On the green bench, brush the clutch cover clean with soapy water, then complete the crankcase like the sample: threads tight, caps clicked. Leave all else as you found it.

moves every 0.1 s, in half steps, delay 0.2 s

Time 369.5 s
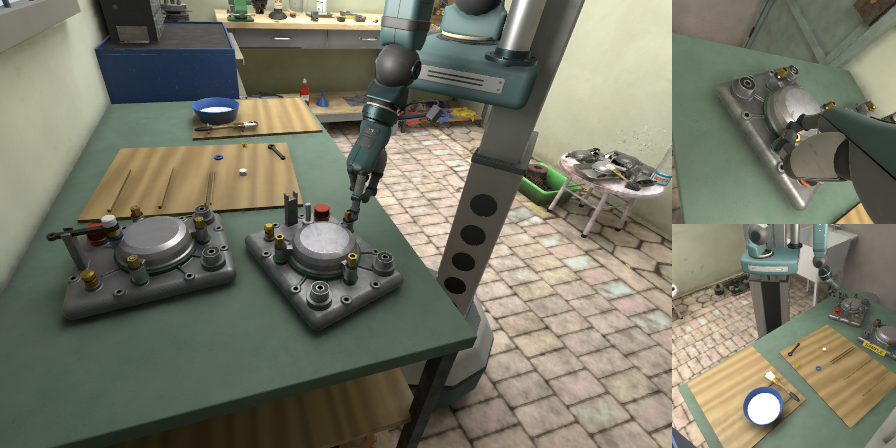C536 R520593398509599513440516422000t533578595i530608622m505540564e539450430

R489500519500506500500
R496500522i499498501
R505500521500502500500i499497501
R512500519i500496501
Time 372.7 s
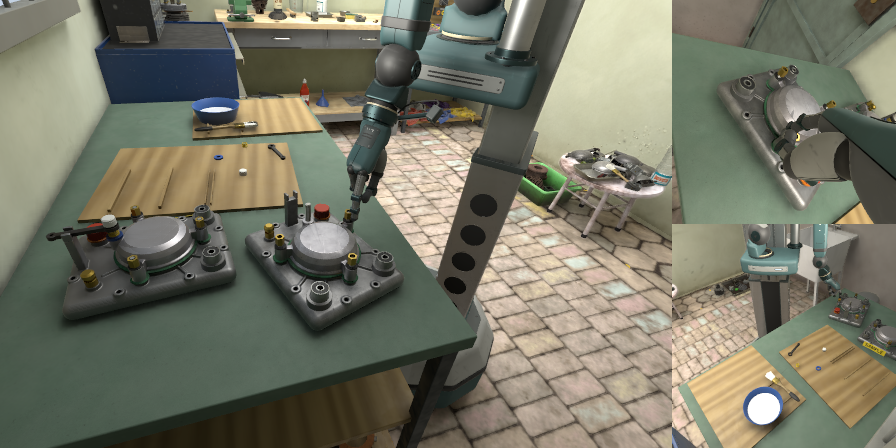C536 R520593398510599513440516422000t533578595i530607622m505540564e539450430

R486498521500506500500i497501500
R496500524500506500500i497500501
R504500525i498499501
R511500523i499497502
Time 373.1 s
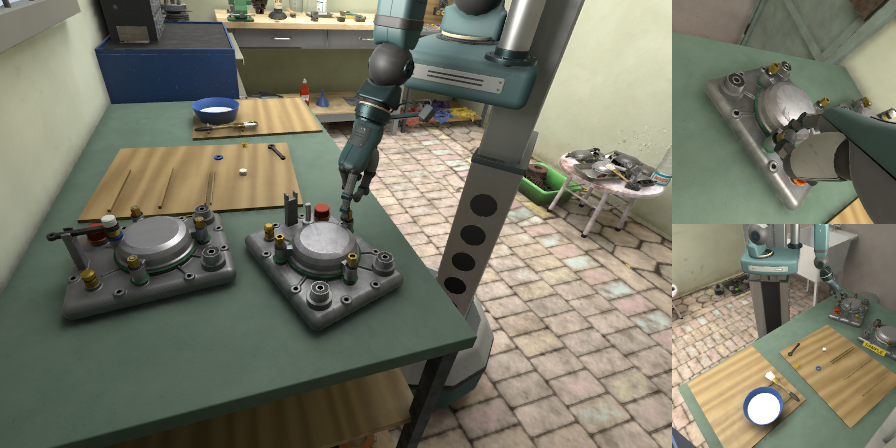C536 R516592399510599512437516424000t533578595i529613620m505540564e538450431

R516500514i501497501
R519500507500498500500
R518500498500494500500i502498501
R517500489500494500500i502499500
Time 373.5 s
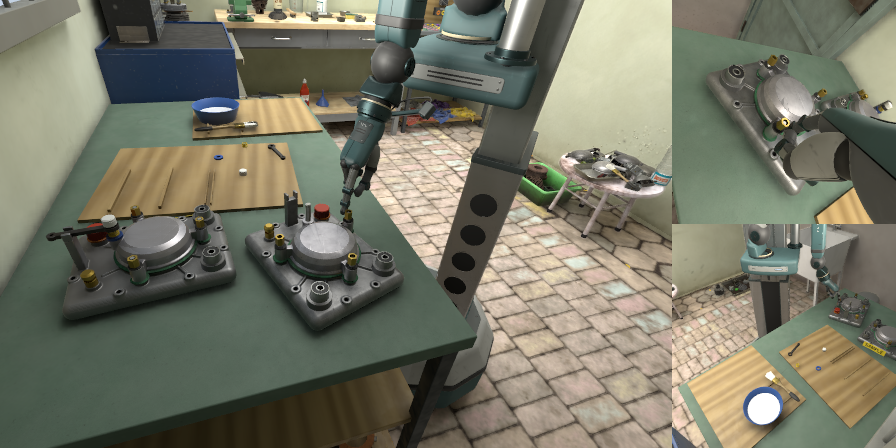C536 R518592403510599512436516425000t533578595i527612621m505540564e538449432

R513500481500494500500i503500500
R506500479500494500500i502501499
R495500479i502502499
R488500479
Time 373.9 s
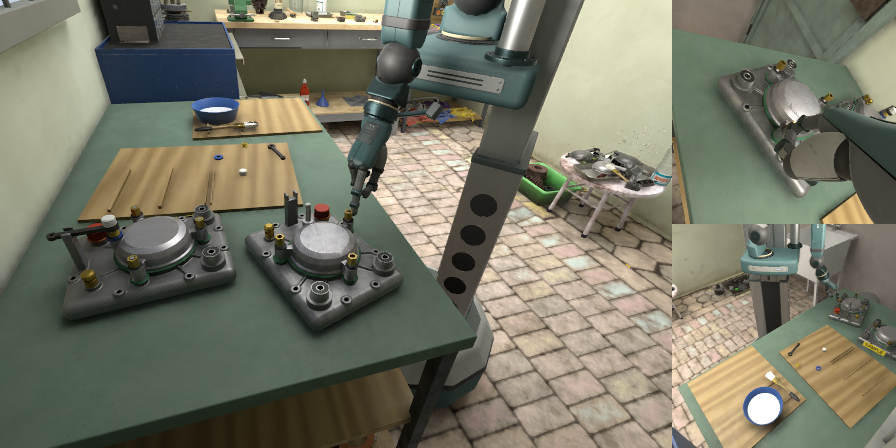C536 R521592402510599512439516423000t533578595i528608622m505540564e539449431

R484500486500502500500i500503499
R481498495500504500500
R482498504500506500500i498502499
R485500512500506500500i498500500
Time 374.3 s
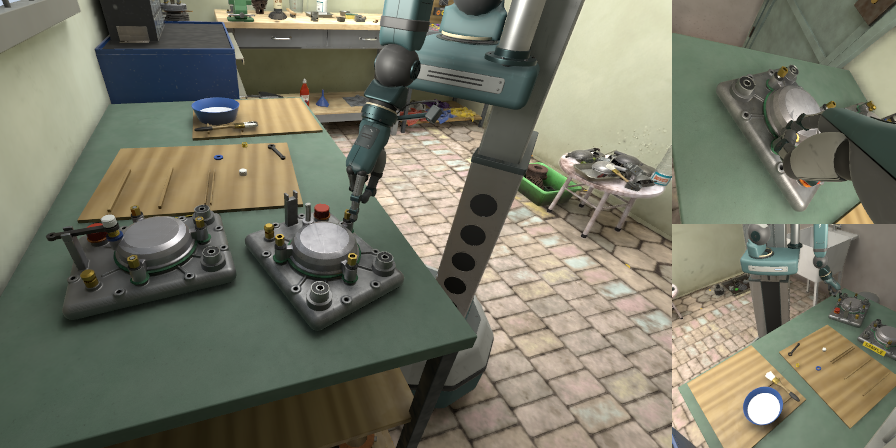C536 R519593398510599513440516422000t533578595i531610621m505540564e539450430

R489500517500506500500
R496500524i498497501
R502500529499504502500
R506500530500504500500i499496502
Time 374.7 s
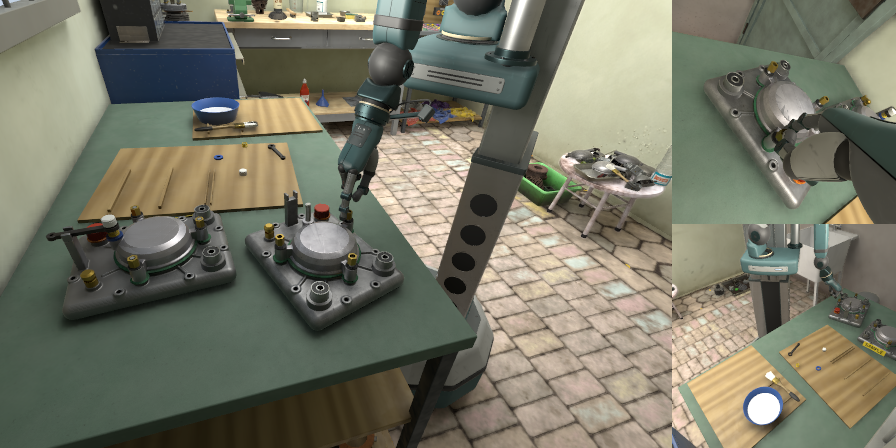C536 R516592399510599512437516424000t533578595i529613620m505540564e538450431

R504498518i500497501
R502500507i501499500
Ri501500500
hold
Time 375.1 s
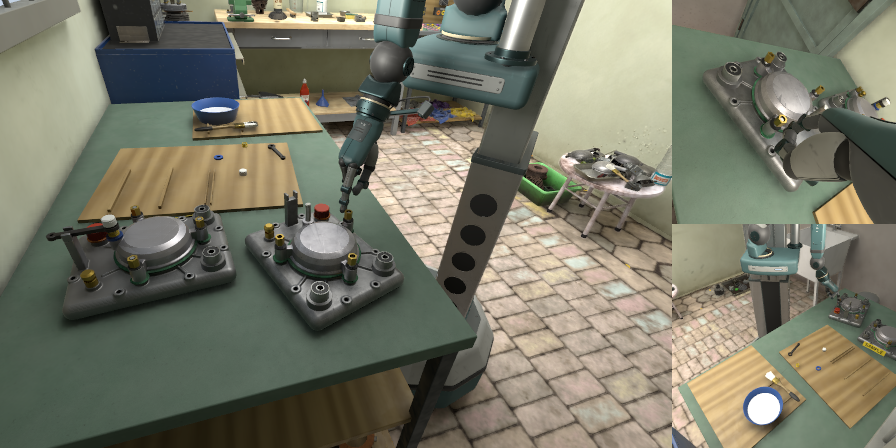C536 R517592404510599512435516426000t533578595i528610621m505540564e537449433

R503498499
R510500495500496500500
R520500492500494500500
R520500490500494500500
R517500487500494500500
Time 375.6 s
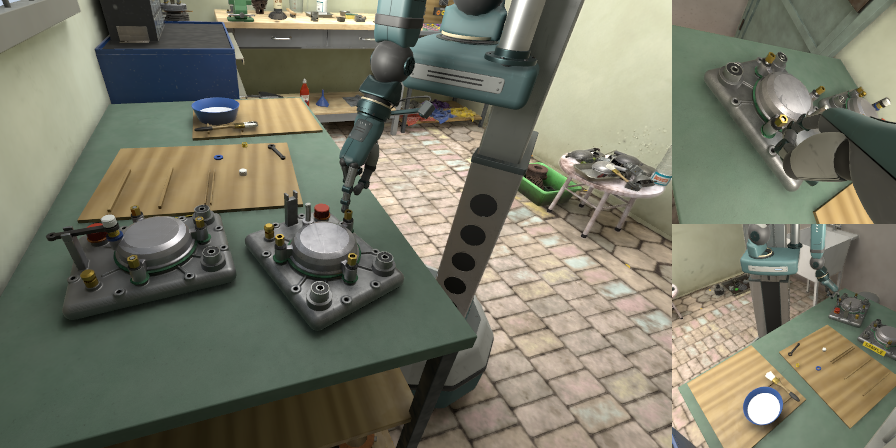C536 R518592404510599512436516425000t533578595i529610621m505540564e537449432

R511500483500494500500
R503500480i501502499
R495500479
R488498479i501505498
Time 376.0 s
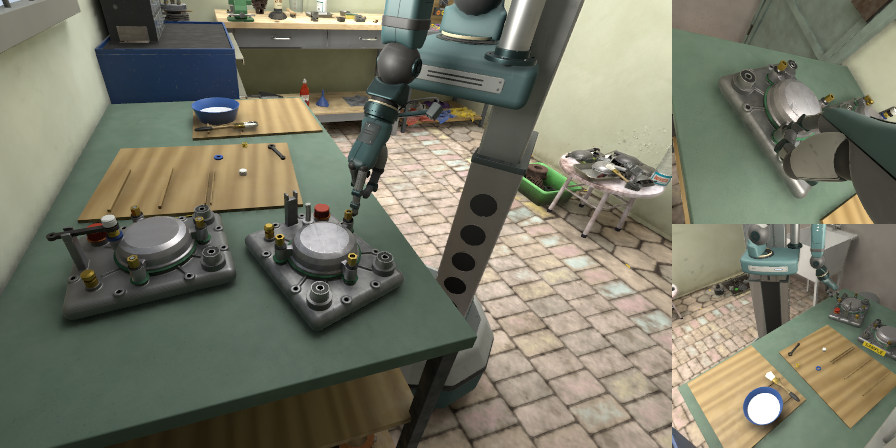C536 R521592402510599513439516422000t533578595i528608622m505540564e539449431

R484498486
R479500494499502502500i499505498
R481500506500504500500
R485500512500506500500i499500500
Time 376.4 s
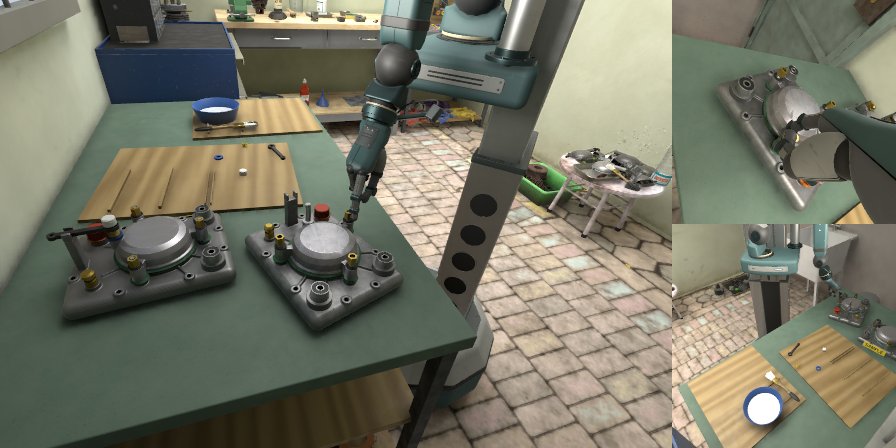C536 R519592398510599513440516422000t533578595i530610621m505540564e539449430

R489498517500506500500i498499501
R496500522500506500500i499499501
R505500521i499498501
R512500519i500496502
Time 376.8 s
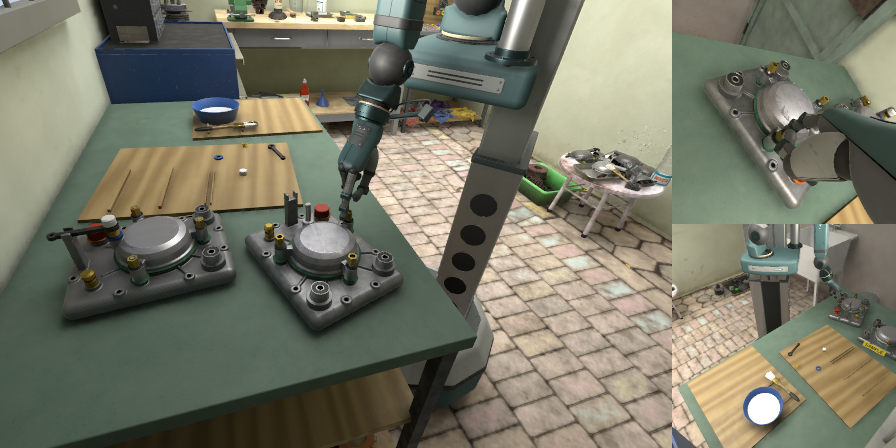C536 R516592399510599512437516424000t533578595i529614620m505540564e538450431

R517500512500498500500i500496502
R521500507500496500500i501495502
R518500496500494500500i502497501
R519500490500494500500
